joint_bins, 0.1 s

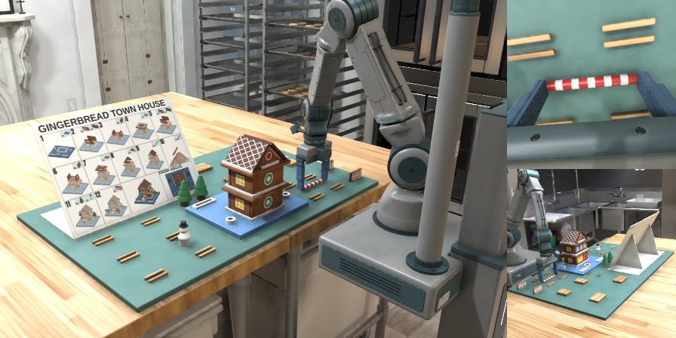R joints -27 23 -40 135 29 30 -35, 404 -53 936, 0 0 -100, -4 -100 0, 100. Torso joints 556. Base. Camera -483 1089 1547, 66 -66 -37, -71 -71 0

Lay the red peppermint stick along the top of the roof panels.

120 121 122 127 118 134 134 226 128 128 128 128
